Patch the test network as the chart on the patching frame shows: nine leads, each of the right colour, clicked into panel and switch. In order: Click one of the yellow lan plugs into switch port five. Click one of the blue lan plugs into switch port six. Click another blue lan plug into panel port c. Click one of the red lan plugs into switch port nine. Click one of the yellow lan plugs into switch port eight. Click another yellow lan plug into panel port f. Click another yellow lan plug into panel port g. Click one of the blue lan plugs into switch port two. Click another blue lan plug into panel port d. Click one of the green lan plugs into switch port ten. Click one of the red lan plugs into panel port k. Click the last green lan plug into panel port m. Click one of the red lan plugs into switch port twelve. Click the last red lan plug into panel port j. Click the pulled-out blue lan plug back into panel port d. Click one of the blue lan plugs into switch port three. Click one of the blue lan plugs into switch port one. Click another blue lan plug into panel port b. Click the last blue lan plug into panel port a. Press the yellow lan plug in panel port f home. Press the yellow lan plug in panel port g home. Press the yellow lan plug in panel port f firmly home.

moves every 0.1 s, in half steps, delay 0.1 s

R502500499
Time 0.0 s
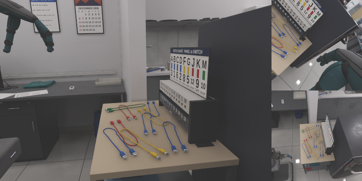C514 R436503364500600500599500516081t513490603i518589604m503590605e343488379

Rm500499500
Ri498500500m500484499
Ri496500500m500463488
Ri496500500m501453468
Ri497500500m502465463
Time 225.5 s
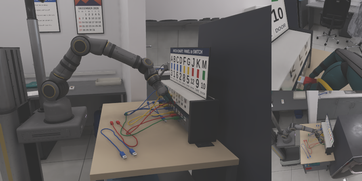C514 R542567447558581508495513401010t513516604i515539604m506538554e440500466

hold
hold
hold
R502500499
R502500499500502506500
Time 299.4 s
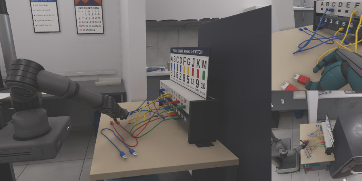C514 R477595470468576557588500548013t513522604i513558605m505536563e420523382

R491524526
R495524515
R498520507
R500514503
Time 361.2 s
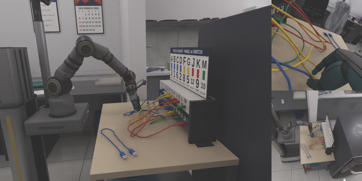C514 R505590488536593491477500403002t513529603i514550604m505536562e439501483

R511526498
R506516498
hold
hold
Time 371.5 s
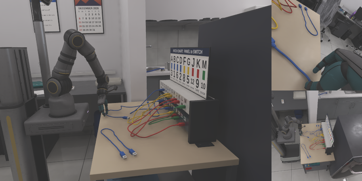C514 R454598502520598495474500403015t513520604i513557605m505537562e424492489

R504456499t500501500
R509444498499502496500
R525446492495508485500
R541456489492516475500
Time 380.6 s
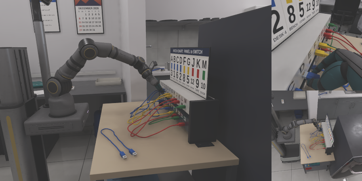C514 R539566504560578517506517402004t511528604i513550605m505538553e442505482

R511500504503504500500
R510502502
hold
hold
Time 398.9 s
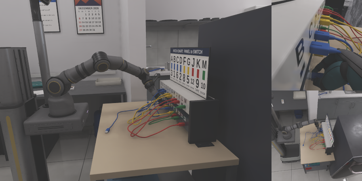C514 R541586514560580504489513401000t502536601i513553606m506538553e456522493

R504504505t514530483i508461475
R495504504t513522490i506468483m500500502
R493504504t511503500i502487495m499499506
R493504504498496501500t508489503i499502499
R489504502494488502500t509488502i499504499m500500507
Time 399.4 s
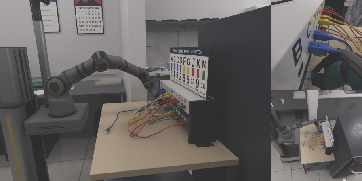C514 R540586514560580504490513401000t504534602i514553606m506537555e455521492

R482502497490480501500t508489501
R475500492486474499500t503494501i499503500m500500503
R472500492485472497500
R474500494486474499500t498498501
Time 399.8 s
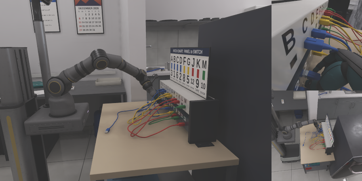C514 R538587514560580506498509400011t515523604i513557605m506537562e454518491

R476500494487476500500i500499500
R485500495492484499500t498499500
Rt499501500
hold
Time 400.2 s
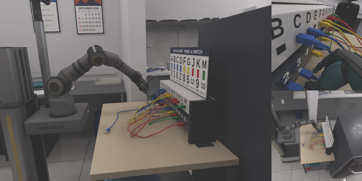C514 R534587513559580508511501401013t513521605i513557605m505537562e450513488

hold
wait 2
R499498498t500506500i500495500
hold
Rt500506500i500495500
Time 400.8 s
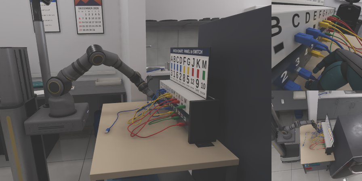C514 R534587513560580508513501401010t513523605i513556605m505537562e450512488

Rt500506500i501495500
Rt500506500i501495500
Rt500506500i501494500
Rt501508498i501492498
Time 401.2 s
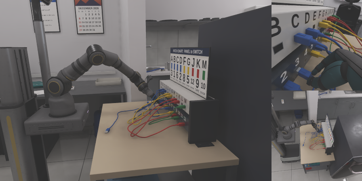C514 R533586513560580508513501401001t513530605i513550606m505537562e450512488

Rt501512496i502488496m500500498
Rt501514495i502487495
R499498498t501514495i502487495m500500497
Rt501512496i502489496
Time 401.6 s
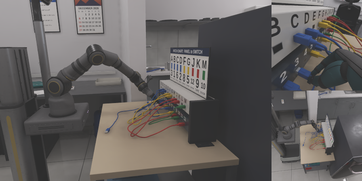C514 R533586513560580508512501401000t513533605i513547606m505537561e450512488

Rt501509497i502491497
R500498497
R502498496i501491497m500500499
R503498495
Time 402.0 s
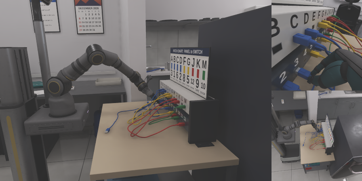C514 R533586513560580508513501401000t513533605i514547606m505537559e450512488

R506498495m500500499
R509498498m500500499
R511500498
R516500500
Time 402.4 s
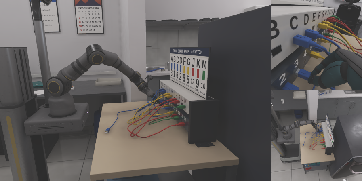C514 R533586512559580508512501401000t512533605i513547606m505537558e450512488

R518500500
R521500503m500500501
R522500505
R525502505
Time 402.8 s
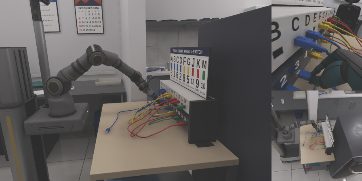C514 R534586512559580508512501401000t510534604i513548606m505537558e450513488

R528502505
R527502503
R530502504
R504502499500500500500
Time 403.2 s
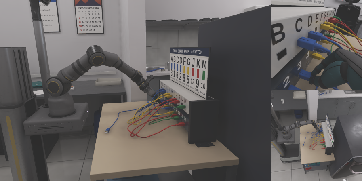C514 R535585512559580507512501401000t510534604i513548606m505537558e451514489

hold
R504504499
hold
hold
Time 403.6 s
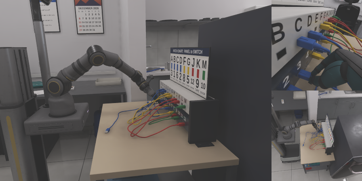C514 R535586512559580507511500401000t511533605i513548606m505537558e451513489

hold
R504502499502498499500
R502502499
R499502498
R497502500
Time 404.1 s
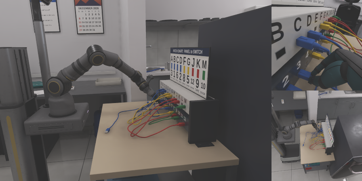C514 R535586512559580508512501401000t511533605i513547606m505537558e450513488

hold
hold
R499500498
hold
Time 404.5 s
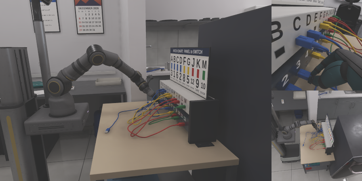C514 R534586512559580508512501401000t512533605i513547606m505537558e450512488

Rm500500499
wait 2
Rt501504498i501496498m500500501
R502500499t501495500i500505500m500499503
Rt500488500i499511500m500500505
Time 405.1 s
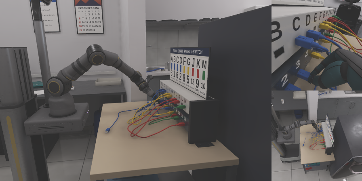C514 R534586512559580508512501401000t513534604i514546605m505537558e450512488

Rt500487500i499512500m500499503
Ri499510500m500500502
Rt500496500i499507500
Rt500499500
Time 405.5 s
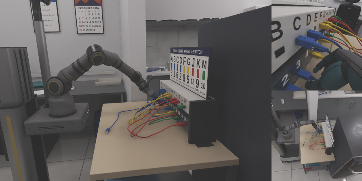C514 R535586512559580508512501401013t513521604i513558605m505536562e450512488

hold
Ri499500500
R499498498i500499500
R485486507500498500500i500498500
R466472519500496500500
R440456541499480498500i500498500
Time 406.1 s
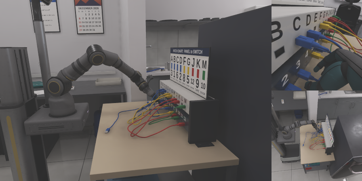C514 R534585513559580508513501401015t513521604i512560605m505536562e449511488

R422446559500462497500i500498500
R421454568502440496500
R430468568502426496500
R442484568502418496500
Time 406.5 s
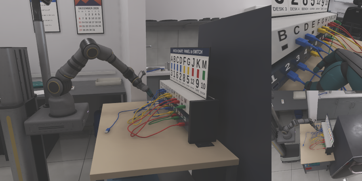C514 R524578521559579518529500404014t513521604i513558605m505536562e441503487

R454494566502416496500
R470506563503414497500e462478474
R487514561503414497500e488496468
R504526560504412499500e519518457
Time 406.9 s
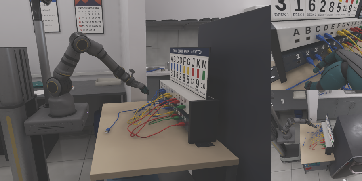C514 R516576532547577542567500426014t513521604i513558605m505536562e431495485

R517534557503412500500e543538449
R526540554503414500500
R530542550503418500500
R532550544503428500500
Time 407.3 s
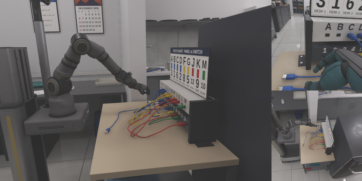C514 R516581543522577560594500465014t513521604i513558605m505536562e436499478

R530558535503442500500
R525558523502462499500
R519552513502480499500
R512536505
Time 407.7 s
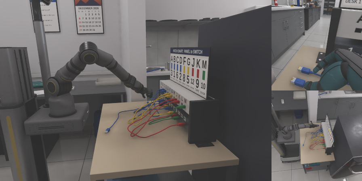C514 R520589549500576565600501499014t513521604i513558605m505536562e446511473

hold
hold
hold
hold
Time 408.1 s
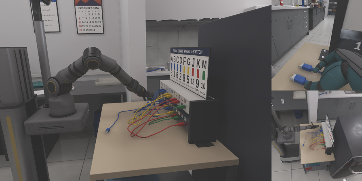C514 R521594550498576565600500502014t513521604i513558605m505536562e449516472

R499502508500498500500
R499506517
R498512531
R499516538500498500500
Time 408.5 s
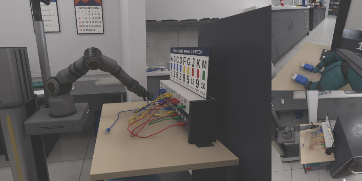C514 R521595552498576565600500503014t513521604i513558605m505536562e450517473

R500522537
R499526530502498499500
R500526518
R499522508
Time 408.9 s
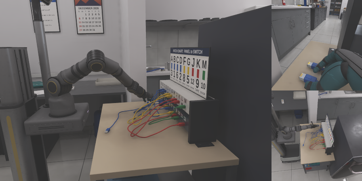C514 R521598558497576565600500504014t513521604i513558605m505536562e453520475

hold
hold
hold
R502500499
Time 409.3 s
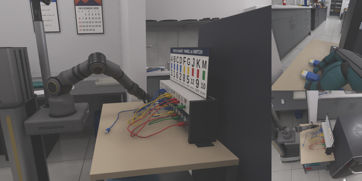C514 R521600558497575566600500504014t513521604i513558605m505536562e454522475

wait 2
Rt500502500i500498500
Rt500504500i500495500
hold
Rt499504500i500495500
